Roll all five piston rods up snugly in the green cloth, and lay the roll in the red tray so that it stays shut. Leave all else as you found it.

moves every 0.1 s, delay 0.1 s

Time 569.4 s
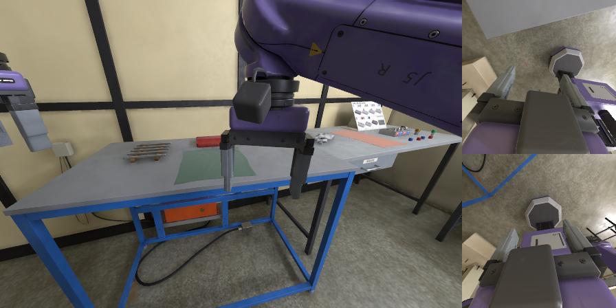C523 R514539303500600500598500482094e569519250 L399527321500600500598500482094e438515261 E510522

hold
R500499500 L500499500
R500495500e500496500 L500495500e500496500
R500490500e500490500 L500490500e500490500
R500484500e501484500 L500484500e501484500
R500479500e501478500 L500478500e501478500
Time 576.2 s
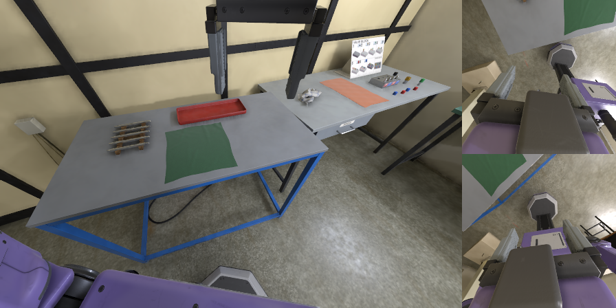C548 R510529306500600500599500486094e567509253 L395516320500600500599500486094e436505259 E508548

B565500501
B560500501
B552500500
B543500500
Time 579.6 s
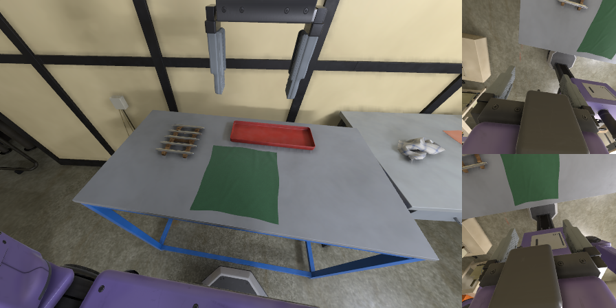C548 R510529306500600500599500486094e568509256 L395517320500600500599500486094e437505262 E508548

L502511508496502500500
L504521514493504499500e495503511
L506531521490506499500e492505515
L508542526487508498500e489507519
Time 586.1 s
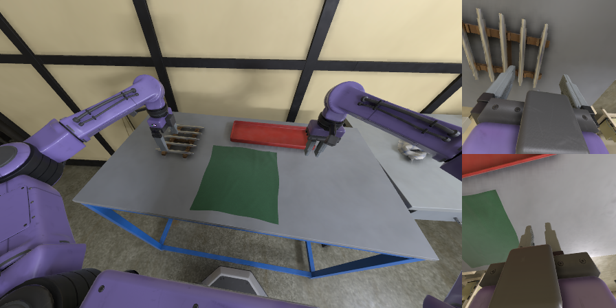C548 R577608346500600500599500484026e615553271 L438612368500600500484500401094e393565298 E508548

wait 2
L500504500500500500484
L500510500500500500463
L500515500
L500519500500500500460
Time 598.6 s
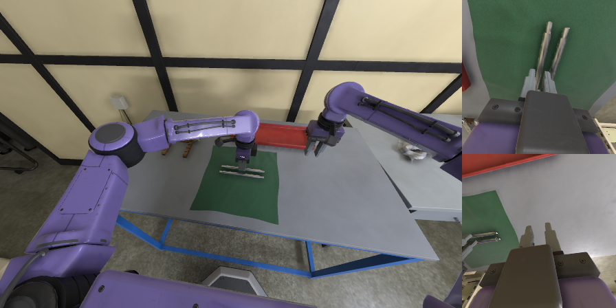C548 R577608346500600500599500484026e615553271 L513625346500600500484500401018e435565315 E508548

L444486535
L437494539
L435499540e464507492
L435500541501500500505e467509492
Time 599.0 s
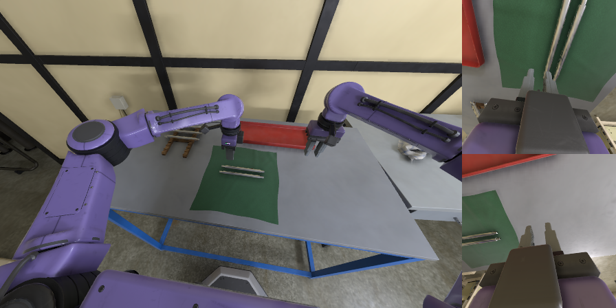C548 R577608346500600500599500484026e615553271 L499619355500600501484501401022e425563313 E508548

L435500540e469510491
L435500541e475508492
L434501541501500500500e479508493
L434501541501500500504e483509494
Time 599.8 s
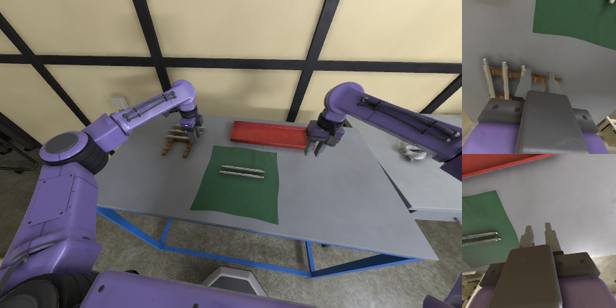C548 R577608346500600500599500484026e615553271 L459619380501600502484502401031e412568310 E508548

L454500528
L467500521
L481500512
hold
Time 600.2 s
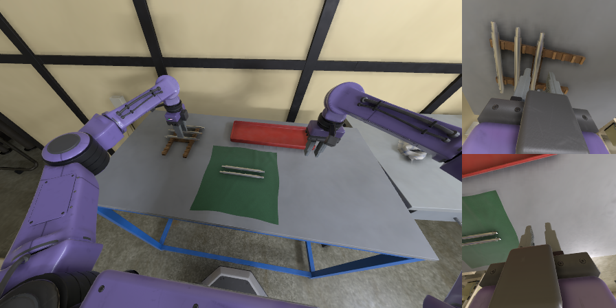C548 R577608345500600500599500484026e615553271 L443619390501600503484503401034e413569310 E508548

hold
hold
hold
L500504501500500500497e501506501
L500509501500500500493
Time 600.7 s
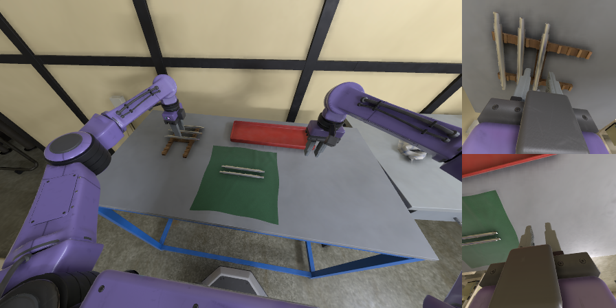C548 R577608346500600500599500484026e615553271 L442619391500600504484504401034e413569310 E508548

L500519501
L500526502
L500527501
L499523501
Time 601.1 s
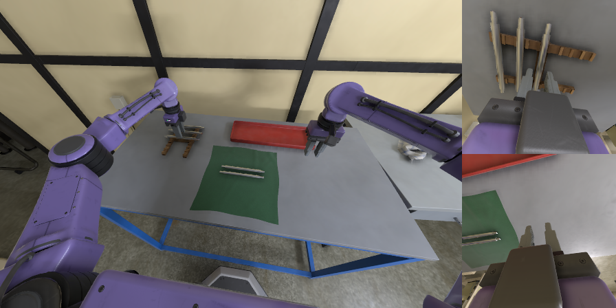C548 R577608346500600500599500484026e615553271 L441623391500600503484503401027e413571311 E508548

L500514501
L500507500500500500497
hold
L500501500500500500481
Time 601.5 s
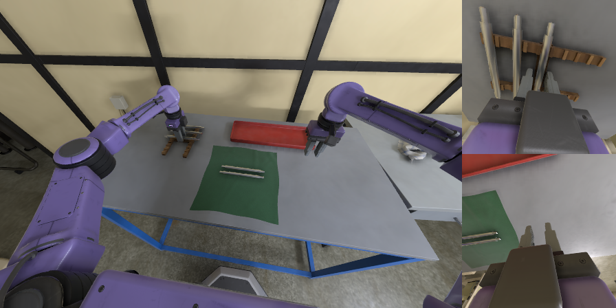C548 R577608346500600500599500484026e615553271 L441629392500600503484503401025e413574311 E508548

L500500500
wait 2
L500499500
L500494500
L501486499
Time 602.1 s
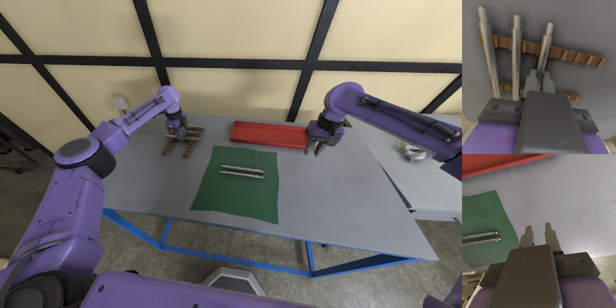C548 R577608346500600500599500484026e615553271 L441629392500600503484503401013e413574311 E508548

L505473497
L513465493
L529468484e499489500
L545479475499500500500
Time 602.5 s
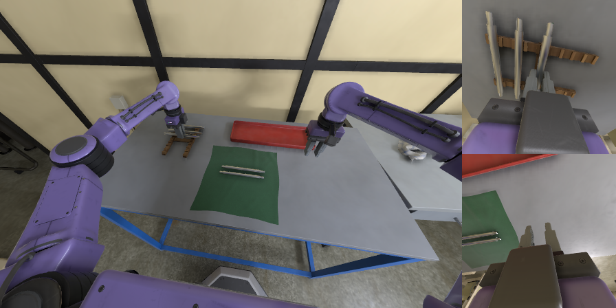C548 R577608345500600500599500484026e615553271 L443624391500600504484504401013e413571310 E508548

L557490469
L562497466
L564501465
L565501464e513496505
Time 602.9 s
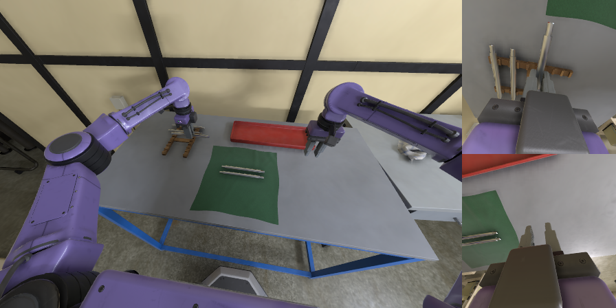C548 R577608345500600500599500484026e615553271 L457619383500600503484503401013e413568310 E508548

L565502463498500500500
L565502464
L566502464
L566502464e530495508
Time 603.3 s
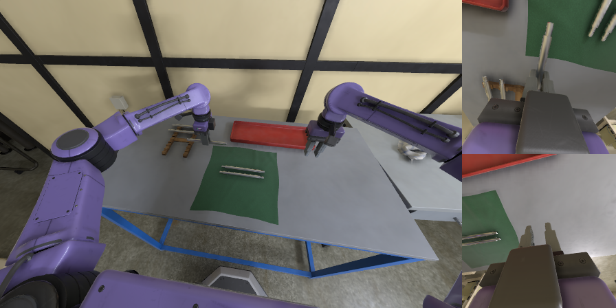C548 R577608345500600500599500484026e615553271 L477620373500600502484502401013e418567312 E508548

L565501464e531497507
L565502464499500500500e534498506
L564504465e539498506
L561509466e540499505
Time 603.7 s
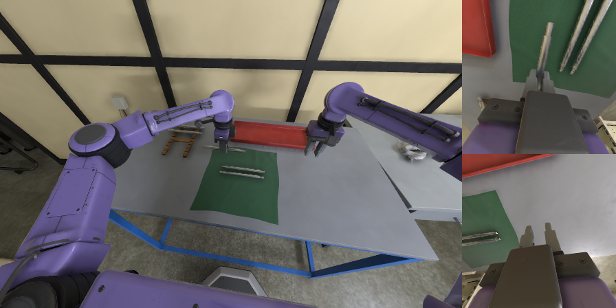C548 R577608346500600500599500484026e615553271 L497620362500600501484501401013e427565314 E508548

L548520473499500499500e531507504
L532530482
L516532490
L506527496500500500510
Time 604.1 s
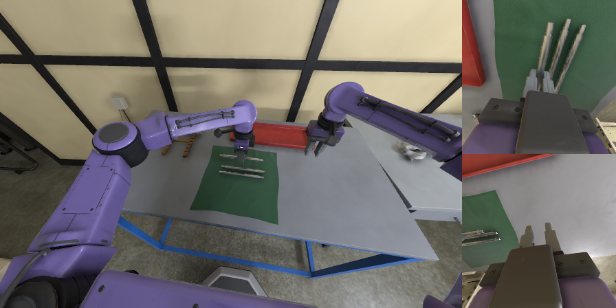C548 R576608346500600500599500484026e615553271 L513625353500600500484500401013e437566316 E508548

L502517499500500500504
L501508499
hold
hold
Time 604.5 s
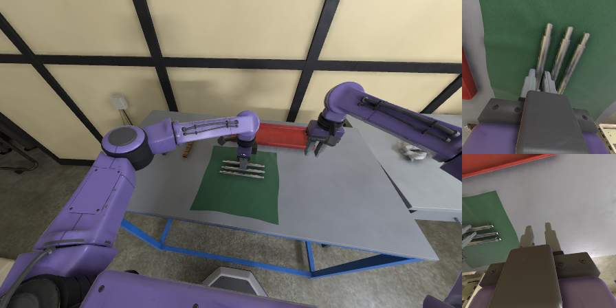C548 R577608346500600500599500484026e615553271 L515632352500600500484500401017e439569316 E508548

hold
hold
L500493500
L499485500
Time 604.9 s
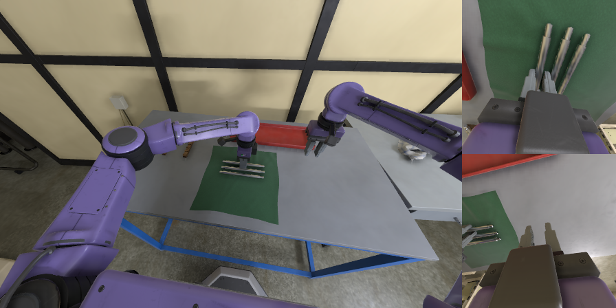C548 R577608346500600500599500484026e615553271 L515632352500600500484500401017e439569316 E508548

L496470503501500500500e495487498
L489460507502500500503e490482497
L474462517503500499500e480486497
L458473528504500499504e469493496
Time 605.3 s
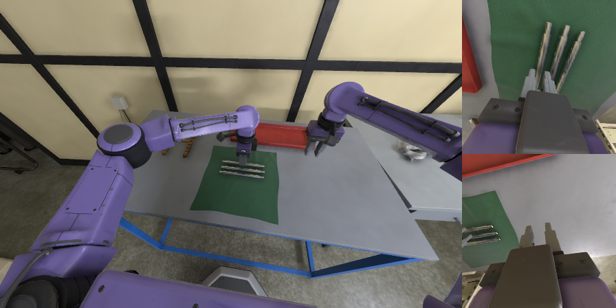C548 R577608346500600500599500484026e615553271 L514625352500600501484501401018e438566315 E508548

L445486536504500499500
L438494541505500499500
R500500500 L435499543505500500500
L435500543505500500505e466509493
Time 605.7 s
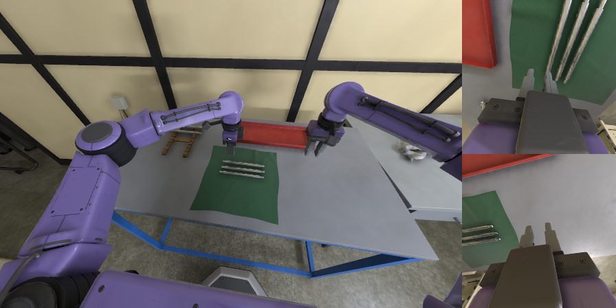C548 R577608346500600500599500484026e615553271 L500619362501600505484505401022e428564314 E508548

L435501542505501500500e468511492
L435501542505501500500e471512492
L434501543506500499500e475509493
L434501543505500499504e479508493
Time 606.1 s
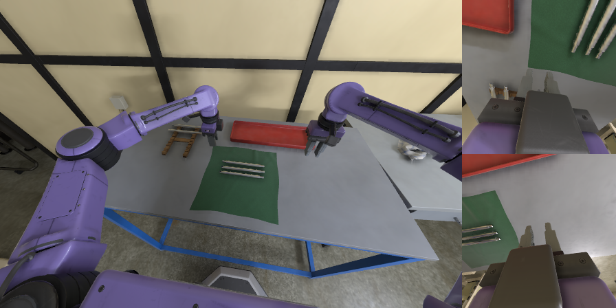C548 R577608345500600500599500484026e615553271 L480619375502599510483510402027e418567312 E508548

L434501543505500499500e484508495
L435500542505500500500e488507495
L438501540506500500500e492506498
L443501537505500500503e497507499
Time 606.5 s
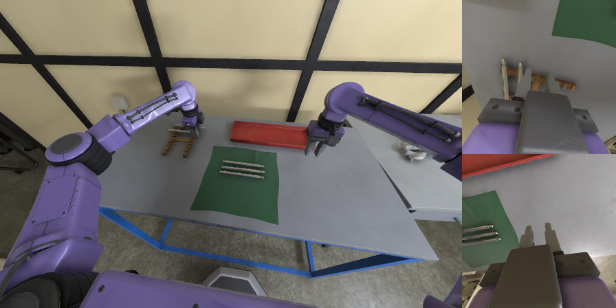C548 R577608345500600500599500484026e615553271 L461619388503599515483515403031e413570310 E508548

L454500530504500500500
L467500522503500500500
L481500513
hold
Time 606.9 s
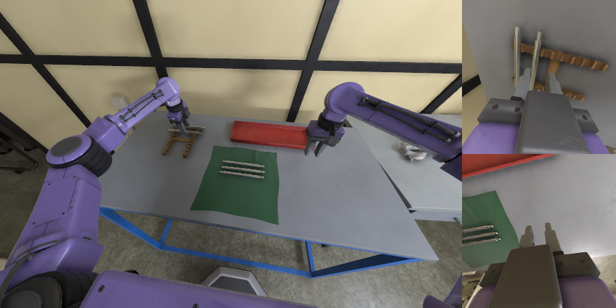C548 R577608345500600500599500484026e616553271 L445619398504598519483519403034e412571310 E508548

hold
L499500500501500500500
L500500500
hold
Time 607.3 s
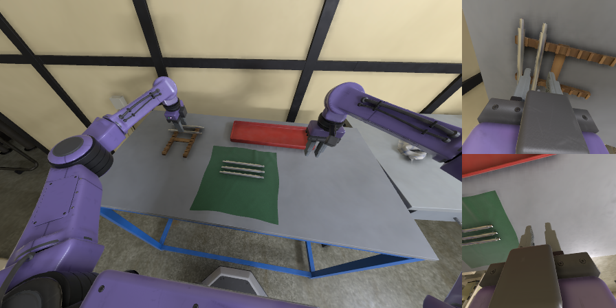C548 R577608345500600500599500484026e615553271 L443619400503598520483520404034e412571310 E508548

hold
L501504501500500500497
L501509503500500500493
L501519505
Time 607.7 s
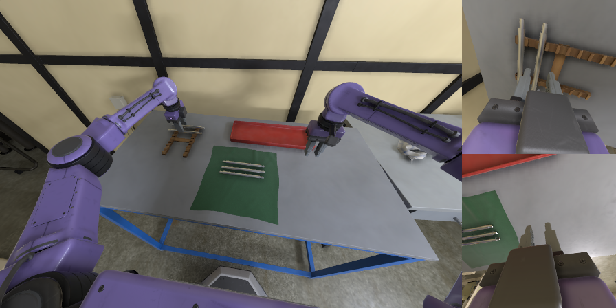C548 R577608345500600500599500484026e615553271 L443620400503598521483521404032e412571310 E508548

L502526508
L502526508
L502522507
L501513504
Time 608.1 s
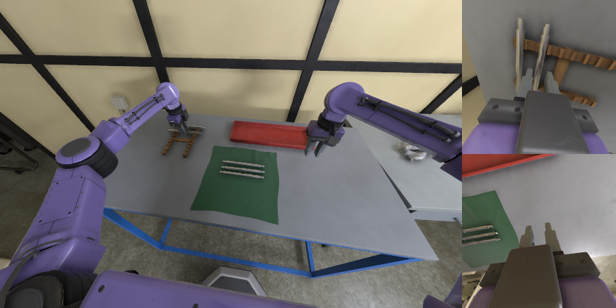C548 R577608345500600500599500484026e615553271 L443626402504598520483521404027e415574311 E508548

L501507501500499500497
L500503500
L500501500500499500482
L500500500500500500500
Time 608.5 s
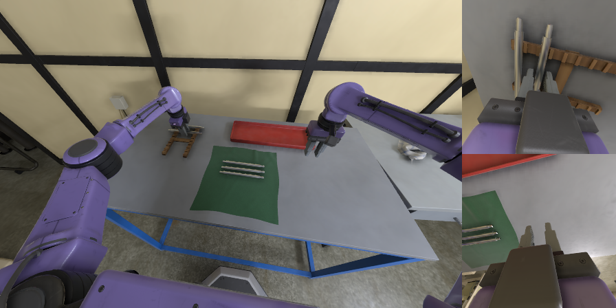C548 R577608345500600500599500484026e615553271 L444629403503598520484521403024e416575312 E508548

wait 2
L500499500
L500494500
L501486500
L505473497
